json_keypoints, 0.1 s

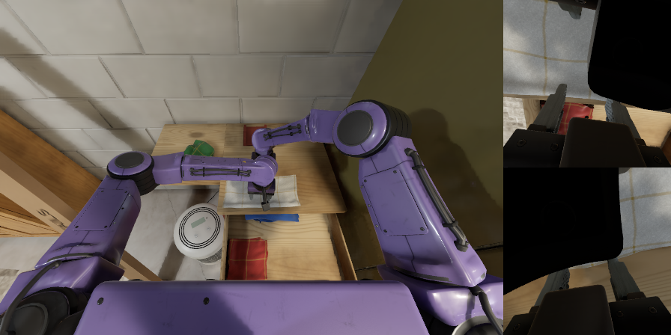R 533 -47 903, -5 0 -100, 7 100 0, 57. L 425 -35 907, 6 1 -100, -8 -100 -1, 58. Base. Head 0 54. Camera 123 0 1530, 58 0 -81, 0 -100 0
{"right": {"points": [539.3, -47.4, 1023.0, 530.1, -85.2, 903.2, 535.3, -8.8, 903.2]}, "left": {"points": [417.4, -35.4, 1026.5, 421.6, -73.7, 906.3, 427.7, 4.2, 907.1]}, "base": [0.0, 0.0, 0.000], "head": [-0.001, 0.949]}

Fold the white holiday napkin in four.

{"right": {"points": [538.5, -44.1, 1011.9, 530.3, -82.1, 892.1, 533.5, -5.6, 892.1]}, "left": {"points": [414.2, -40.3, 1012.4, 419.1, -79.6, 892.5, 422.6, -1.5, 892.6]}, "head": [-0.001, 0.946]}
